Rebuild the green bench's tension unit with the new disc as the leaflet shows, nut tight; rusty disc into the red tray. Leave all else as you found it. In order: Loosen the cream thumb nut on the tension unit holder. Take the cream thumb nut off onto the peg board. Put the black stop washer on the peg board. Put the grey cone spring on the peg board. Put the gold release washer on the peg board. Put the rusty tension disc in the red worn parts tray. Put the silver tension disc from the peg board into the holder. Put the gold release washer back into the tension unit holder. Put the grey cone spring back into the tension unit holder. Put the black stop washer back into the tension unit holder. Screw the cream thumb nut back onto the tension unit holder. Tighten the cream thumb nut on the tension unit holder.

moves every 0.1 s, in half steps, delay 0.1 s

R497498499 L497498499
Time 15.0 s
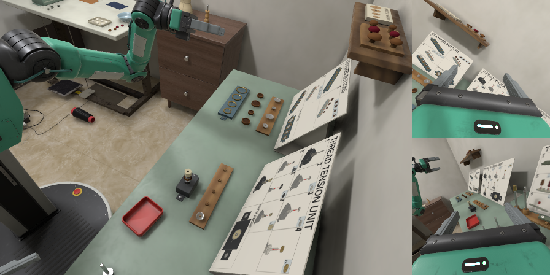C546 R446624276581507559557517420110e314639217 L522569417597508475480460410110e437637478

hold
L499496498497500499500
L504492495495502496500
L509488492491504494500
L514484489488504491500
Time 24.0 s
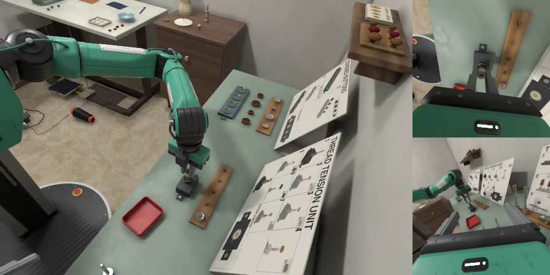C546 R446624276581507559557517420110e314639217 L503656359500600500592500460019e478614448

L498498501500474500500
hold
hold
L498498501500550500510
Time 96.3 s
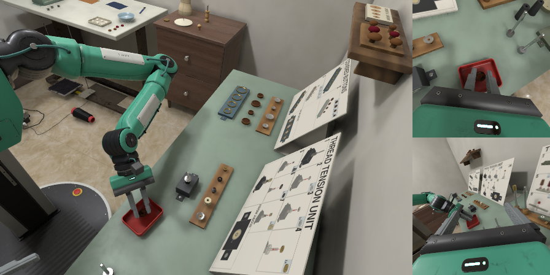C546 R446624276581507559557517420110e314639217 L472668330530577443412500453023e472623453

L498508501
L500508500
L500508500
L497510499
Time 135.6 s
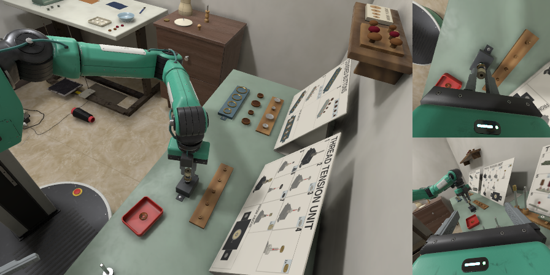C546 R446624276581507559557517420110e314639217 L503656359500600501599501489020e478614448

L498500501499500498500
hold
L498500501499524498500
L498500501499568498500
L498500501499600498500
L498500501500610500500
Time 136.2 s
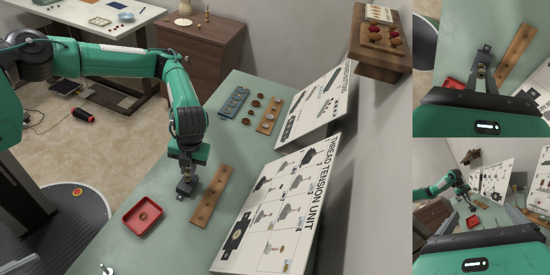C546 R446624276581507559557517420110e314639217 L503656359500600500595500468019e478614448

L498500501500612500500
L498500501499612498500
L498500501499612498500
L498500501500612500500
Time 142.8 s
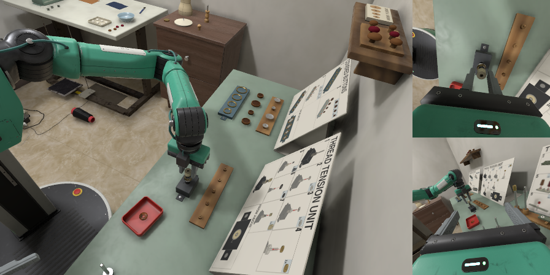C546 R446624276581507559557517420110e314639217 L503656359500600500587500450029e478615448

L498498501499610498500
L498498501499610498500
L498498501499610498500
L497498499500612500500e504486500
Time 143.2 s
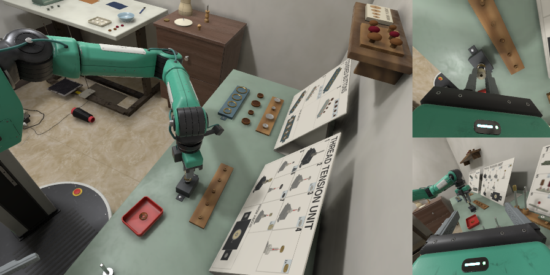C546 R446624276581507559557517420110e314639217 L503656359500600500524500403019e478614448

L497498499500612500500
L499498498499610498500
L499498498499610498500
L499498498499610498500
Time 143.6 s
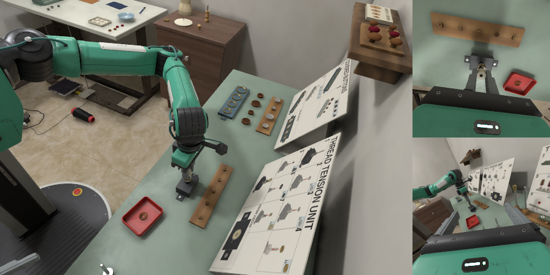C546 R446624276581507559557517420110e314639217 L503656359500600501446500416019e478611448

L497498499499612498500
L497498499500612500500
L497498499500610500500
L497498499498610501500
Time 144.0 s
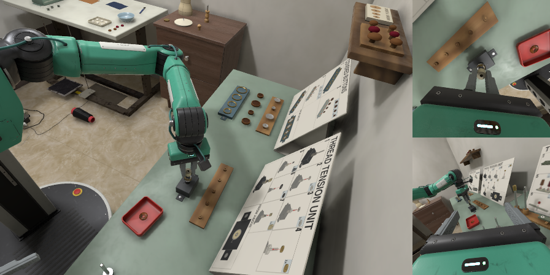C546 R446624276581507559557517420110e314639217 L503656359500600501402500481019e478610448

L497498499498610501500
L497498499500612500500
L497498499500612500500
L497498499500610500500
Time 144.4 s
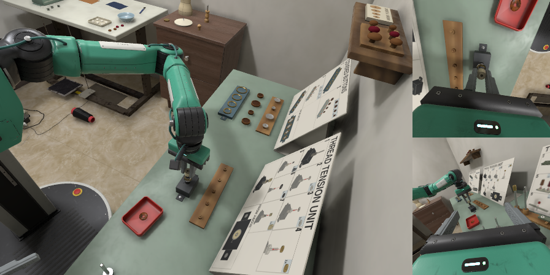C546 R446624276581507559557517420110e314639217 L503656359500600500424500565019e479609449

L497498499500612500500
L497498499500610500500
L497498499500612500500e503490498
L497498499500612500500
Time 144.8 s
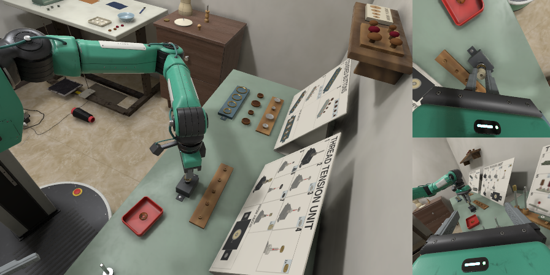C546 R446624276581507559557517420110e314639217 L503656359500600500495500600019e479608449

L497498499500612500500
L497498499500612500500
L497498499500612500500
L497498499500604500500
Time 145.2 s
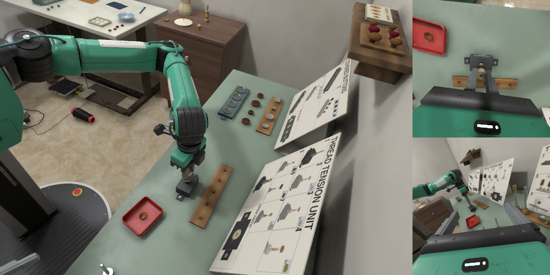C546 R446624276581507559557517420110e314639217 L503656359500600500561500579019e479607449

L497498499500564500500
L497498499500526500500
hold
hold
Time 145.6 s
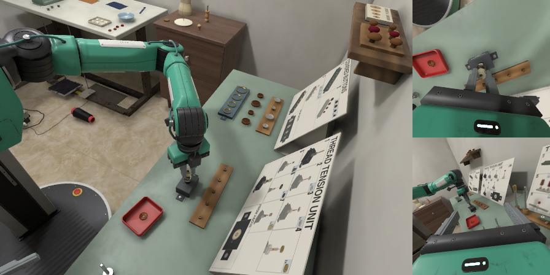C546 R446624276581507559557517420110e314639217 L503656359500600500587500549019e479606449

L497498499500450500510
L497498499500402500500
L498498501500380500500
L498498501500380500500
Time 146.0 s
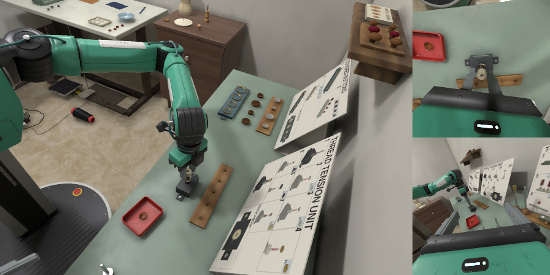C546 R446624276581507559557517420110e314639217 L503656359500600500557500582029e479607449

L498498501500382500500e502498496
L498498501500380500500
L498496501500380500500
L498498501500380500500
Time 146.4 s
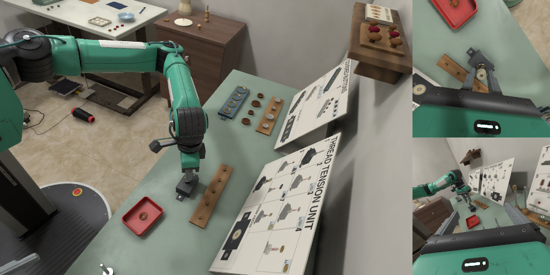C546 R446624276581507559557517420110e314639217 L503656359500600500475499597029e479607449

L498498501500380500500
L498498501500380500500
L497498499499380498500
L497498499499382498500
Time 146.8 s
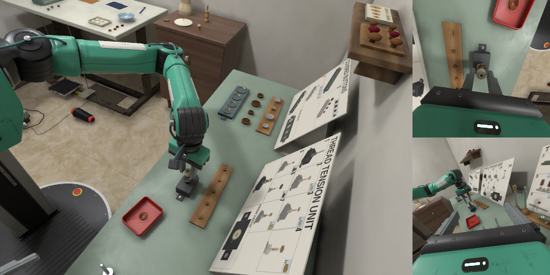C546 R446624276581507559557517420110e314639217 L503656359500600500405500532029e478609449

L499496498500382500500
L498498501500380500500
L498500501500380500500
L498498501500380500500
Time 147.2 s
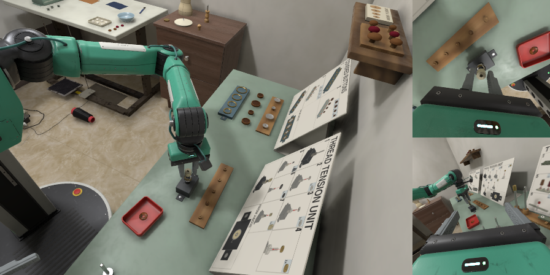C546 R446624276581507559557517420110e314639217 L503656359500600500414500449029e478611449

L497498499500380500500
L497498499500380500500
L498498501500380500500e501502497
L498498501500380500500
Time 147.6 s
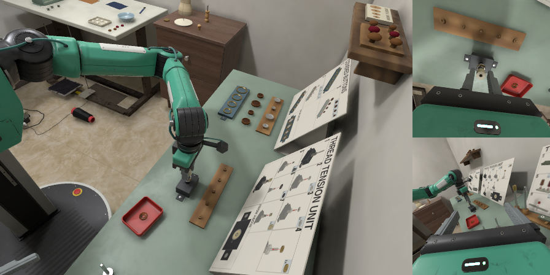C546 R446624276581507559557517420110e314639217 L503656359500600500473500404029e478612448

L498496501500380500500
L497498499500380500500
L498498501500380500500
L498498501500382500500
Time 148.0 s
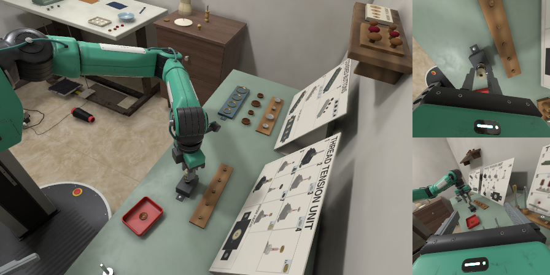C546 R446624276581507559557517420110e314639217 L503656359500600500556500417029e478613448

L498498501500380500500
L497498499501388502500
L497498499500428500500
L499498498500474500500
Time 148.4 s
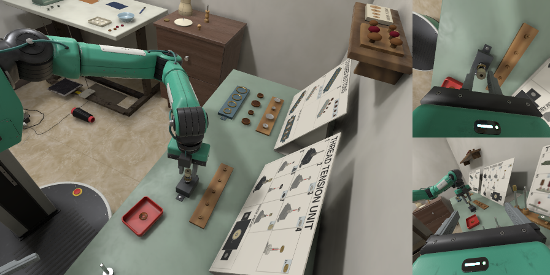C546 R446624276581507559557517420110e314639217 L503656359500600500599500484029e477615448

L498498501
hold
L498498501500508500470
L498498501500544500500
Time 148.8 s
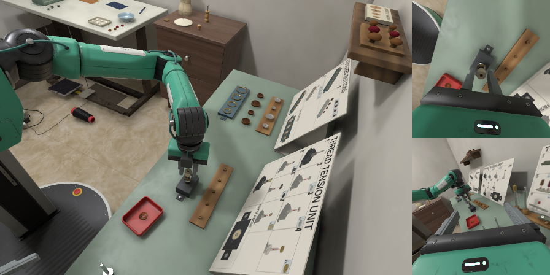C546 R446624276581507559557517420110e314639217 L503656359500600500599500487020e477616447

L498498501499586498500
L498498501499606498500
L498498501500610500500
L498498501500612500500e504488500
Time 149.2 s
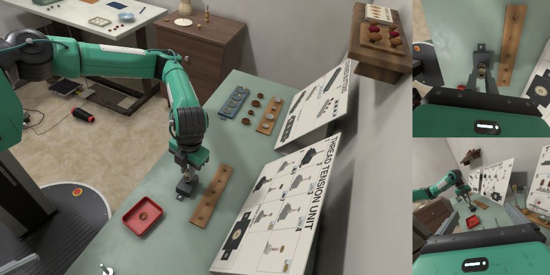C546 R446624276581507559557517420110e314639217 L503656359500600500575500434019e477615448

L500498500499612498500
L500498500499610498500
L500498500499610498500
L500498500499612498500
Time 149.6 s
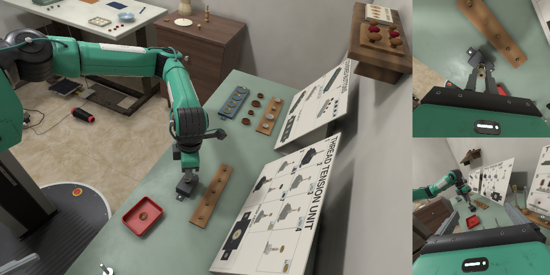C546 R446624276581507559557517420110e314639217 L503656359499600500504500400019e478613448

L500498500499612498500
L500498500499610498500
L499498498499610498500
L499498498499610498500
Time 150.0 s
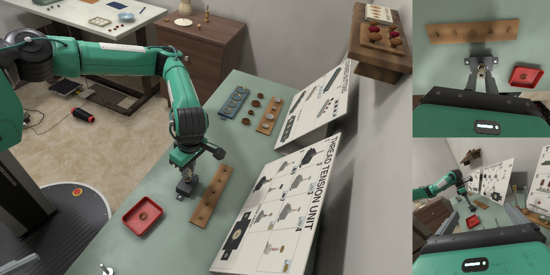C546 R446624276581507559557517420110e314639217 L503656359500600501430500428019e478611448

L499498498497610499500
L499498498497612499500
L499498498499612498500e503488501
L499498498500612500500
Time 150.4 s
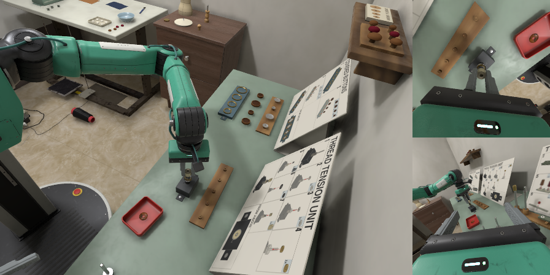C546 R446624276581507559557517420110e314639217 L503656359500600500400500500019e478610449

L499498498500612500500
L497498499500612500500
L497498499500612500500
L497498499500610500500
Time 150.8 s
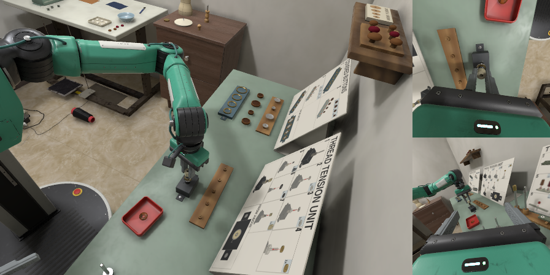C546 R446624276581507559557517420110e314639217 L503656359500600500439500579019e479608449

L497498499500612500500
L497498499500610500500
L497498499500612500500
L497498499500612500500
